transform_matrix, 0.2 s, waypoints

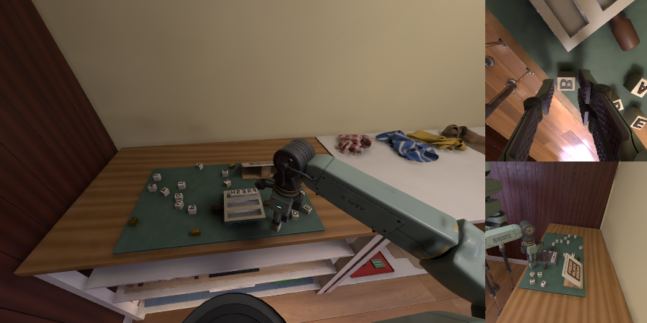R 508 -153 57, 0 0 -100, 79 -62 0, 31. Base. Camera 242 -10 514, 78 -9 -62, -11 -99 0
matrix: 0.617 0.787 -0.002 0.508 0.787 -0.617 0.002 -0.153 0.001 -0.003 -1.000 0.057; gripper: 0.031
base: 0.000 0.000 0.000

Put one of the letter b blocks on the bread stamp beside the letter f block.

matrix: 0.613 0.790 0.000 0.508 0.790 -0.613 0.001 -0.153 0.000 -0.001 -1.000 0.044
